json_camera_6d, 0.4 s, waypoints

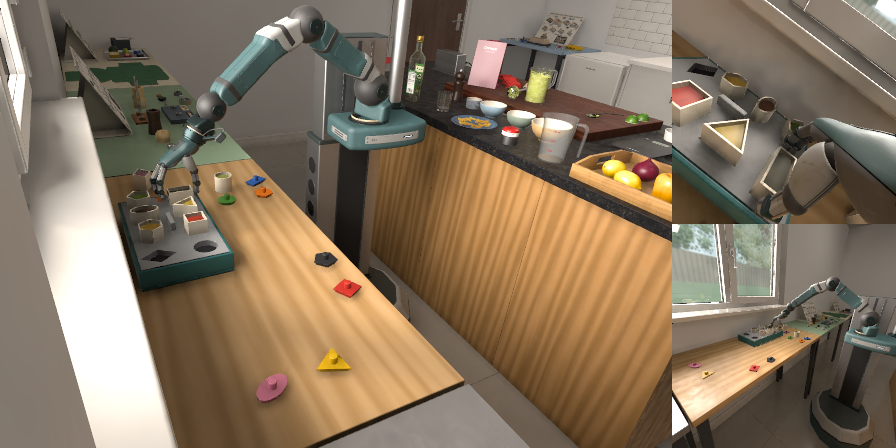R -414 -86 1280, 1 93 37, -87 19 -45, 72, tips 15 3 124, 24 90 125, 6 90 125. Base. Camera 643, 5 -87 -48
{"arm": {"position": [-0.414, -0.086, 1.280], "rotation": [0.490, 0.319, -0.811, -0.872, 0.190, -0.452], "gripper": 0.072, "thumb": [0.015, 0.003, 0.124], "index": [0.024, 0.090, 0.125], "middle": [0.006, 0.090, 0.125]}, "base": [0.000, 0.000, 0.000]}

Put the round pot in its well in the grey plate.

{"arm": {"position": [-0.399, -0.135, 1.288], "rotation": [0.490, 0.321, -0.811, -0.872, 0.189, -0.452], "gripper": 0.066, "thumb": [0.015, 0.007, 0.124], "index": [0.024, 0.086, 0.125], "middle": [0.006, 0.086, 0.125]}, "base": [0.000, 0.000, 0.000]}
